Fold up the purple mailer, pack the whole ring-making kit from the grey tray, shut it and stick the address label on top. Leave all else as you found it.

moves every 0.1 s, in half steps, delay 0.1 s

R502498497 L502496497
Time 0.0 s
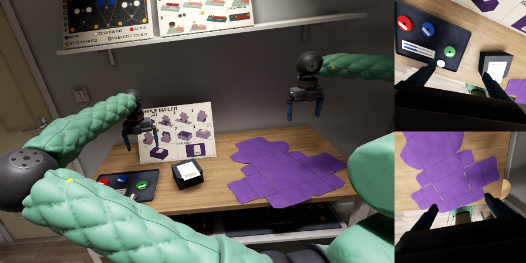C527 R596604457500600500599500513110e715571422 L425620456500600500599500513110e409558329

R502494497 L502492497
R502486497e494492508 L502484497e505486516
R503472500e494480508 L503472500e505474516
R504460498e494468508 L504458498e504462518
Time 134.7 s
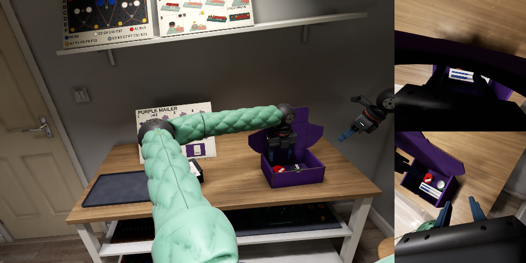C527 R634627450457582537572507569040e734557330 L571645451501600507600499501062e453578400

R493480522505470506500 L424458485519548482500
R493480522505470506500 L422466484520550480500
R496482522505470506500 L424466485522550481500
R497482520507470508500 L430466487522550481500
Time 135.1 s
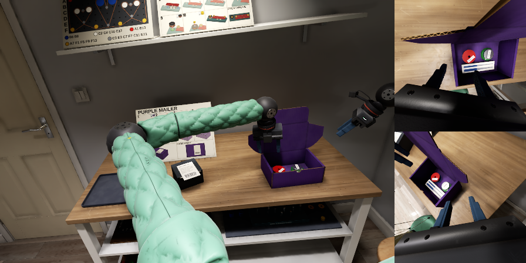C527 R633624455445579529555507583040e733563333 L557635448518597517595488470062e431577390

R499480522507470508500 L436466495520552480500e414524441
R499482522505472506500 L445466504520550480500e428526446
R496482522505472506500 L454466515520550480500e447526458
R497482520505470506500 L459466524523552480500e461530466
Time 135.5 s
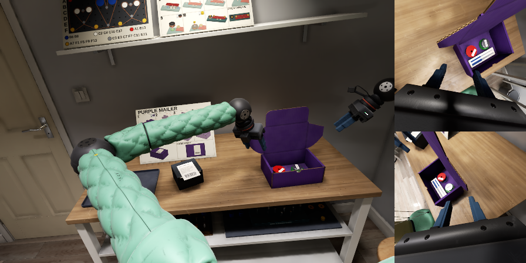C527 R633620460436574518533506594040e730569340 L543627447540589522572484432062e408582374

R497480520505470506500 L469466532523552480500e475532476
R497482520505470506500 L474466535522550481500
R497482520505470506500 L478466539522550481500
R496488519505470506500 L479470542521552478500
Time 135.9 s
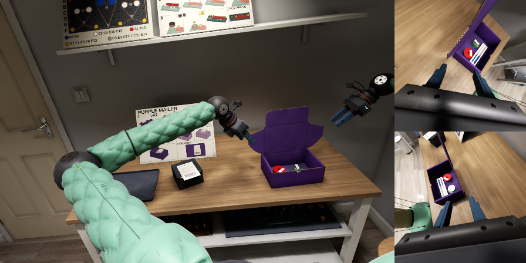C527 R632617465429571505511503599040e725572347 L537620455559579516540489409062e403587369

R487492518506476505500 L491476538520548480500
R476510509503484502500 L509496532518538483500
R476512502502492501500 L517504520513526490500
L511504506506512495500
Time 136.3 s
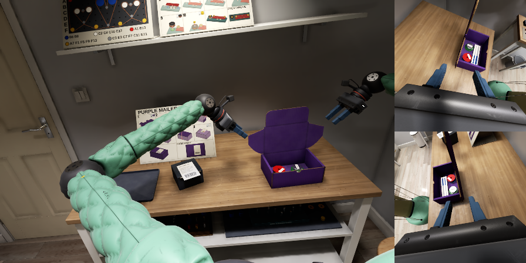C527 R629618468427568496495501600040e720575353 L536618463572569505508499400062e407595371

R498498496
hold
L500496497
hold
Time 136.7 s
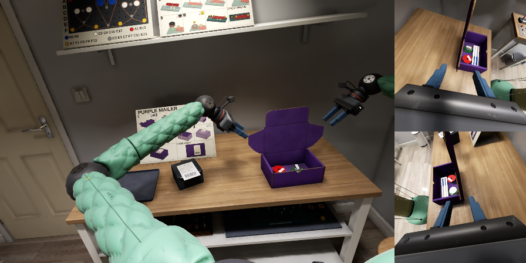C527 R628618468427568496495500600040e720576353 L537618463574568504505500400062e407596371

hold
R500498500 L503500500
hold
L504498498
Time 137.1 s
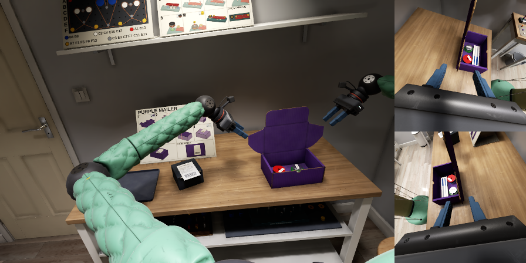C527 R628618469427568496495500600040e720576353 L537618463573568504505500400062e407596372

hold
L500496497
R498498499e484518518 L500498497500500500478e515514514
R480516497e479528524 L518516499
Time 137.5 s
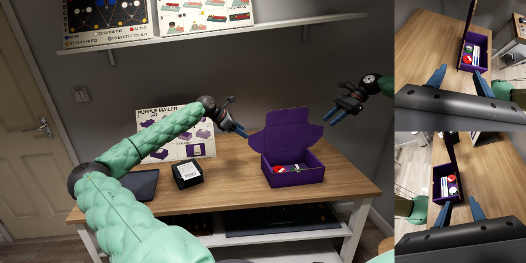C527 R629618468427568496495500600040e719576353 L537618463573568504506500400062e407596372

R454540495e474528528 L547540500
R444548495 L559548502
R454544495 L547544500e541524528
R469524494 L528520499
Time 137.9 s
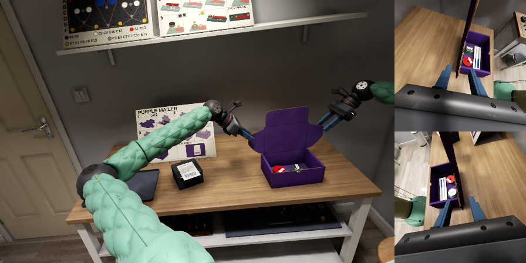C527 R621625468427568496495500600040e717580356 L545626464573568504505500400040e412601376

L511506496
hold
hold
hold
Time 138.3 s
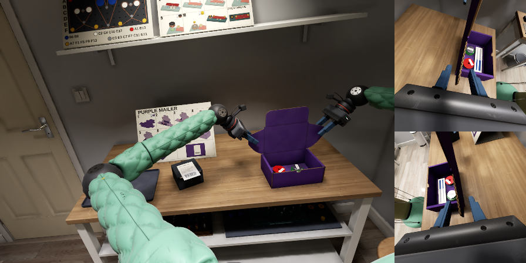C527 R617629468427568496495500600040e716580357 L548629464573568504505500400040e414601377

hold
R498498499500498500460 L500498497500500500460
L500496497
R500496497500500500500
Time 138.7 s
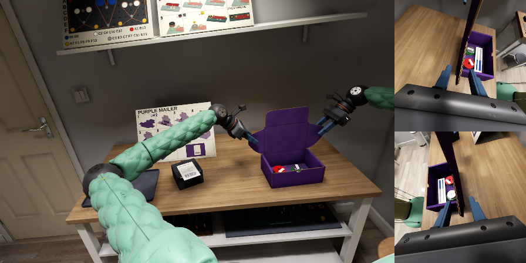C527 R617629468427568496494500600039e716580357 L549629464573568504505500400040e414602377

hold
hold
hold
R501496496500506500500 L501496496502496501500
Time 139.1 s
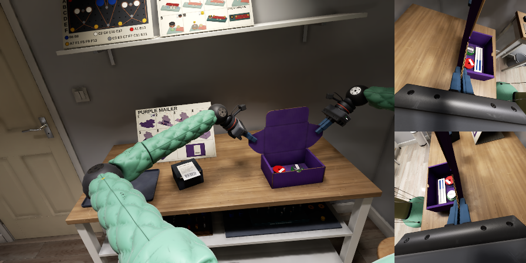C527 R617629468427568496494500600002e716580357 L548629464573568504506500400002e414601377

R500496490500520500500 L500496490502482501500
R499498484500532500500 L501496486500468500500
R498498483500538500500 L503496482500462500500
R498498483500540500500 L504498485500460500500
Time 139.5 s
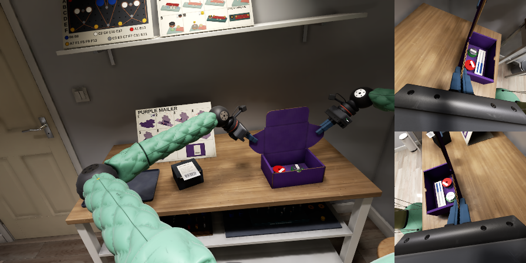C527 R617629466428568511514500599002e722579351 L549629462571568518525500403002e410599374

R496498485500540500500 L505498486500460500500
R495498486498540499500e512470484 L505498486499460502500e499476504
R494498485498540499500e506458489 L505498486499460502500e502482507
R494498485498540499500e500452493 L507498488499460502500
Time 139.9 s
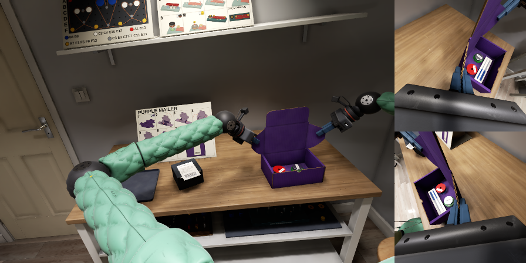C527 R616629463434568532543500590002e727572344 L550629459563567539552500415002e407594372

R492498487498538499500e493446500 L507498488499460502500
R492498487498538499500e486440505 L508498489499460502500
R492498487498538499500e477430510 L508498489499462502500
R492498487498538499500e474436515 L510498490497462500500
